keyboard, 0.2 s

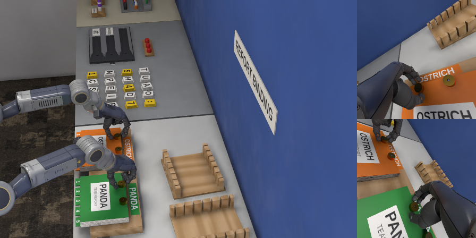R -194 1204 1334, 0 100 -1, 70 0 71, 29, tips 14 25 124, 24 69 125, 6 69 125, -10 40 66, -21 39 59. L -230 1205 1592, 0 100 -1, -91 0 -42, 29, tips 15 -25 124, 24 -68 125, 7 -69 126, -10 -40 66, -22 -39 59. Base. Camera 2135, 0 58 81, 100 0 0

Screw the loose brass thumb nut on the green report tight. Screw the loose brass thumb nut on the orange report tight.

R> f3 x14 thumb 1 9 0 index 0 -5 0 middle 0 -11 0 L> f1 s1 x13 thumb -1 -10 0 index 0 4 0 middle 0 6 0
